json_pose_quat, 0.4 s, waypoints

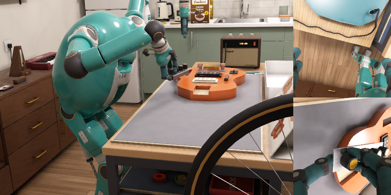R 477 -250 982, -1 60 -80, 0 80 60, 18, tips 0 -17 145, 12 17 145, -12 18 145. L 289 453 1044, 0 0 -100, 35 -94 0, 126, tips 0 75 145, 12 -74 147, -12 -74 147. Base. Camera 1008 -1585 1324, -41 86 -29, 91 42 -4
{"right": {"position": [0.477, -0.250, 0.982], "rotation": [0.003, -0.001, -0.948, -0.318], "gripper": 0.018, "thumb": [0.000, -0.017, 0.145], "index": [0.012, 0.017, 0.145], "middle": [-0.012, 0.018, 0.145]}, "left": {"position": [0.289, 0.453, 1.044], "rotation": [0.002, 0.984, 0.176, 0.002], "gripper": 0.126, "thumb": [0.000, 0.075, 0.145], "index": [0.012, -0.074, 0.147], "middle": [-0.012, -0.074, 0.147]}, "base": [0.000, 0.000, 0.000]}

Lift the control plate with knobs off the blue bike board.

{"right": {"position": [0.482, -0.349, 0.971], "rotation": [0.014, 0.041, -0.947, -0.317], "gripper": 0.003, "thumb": [0.000, -0.004, 0.140], "index": [0.012, 0.007, 0.142], "middle": [-0.012, 0.005, 0.140]}}
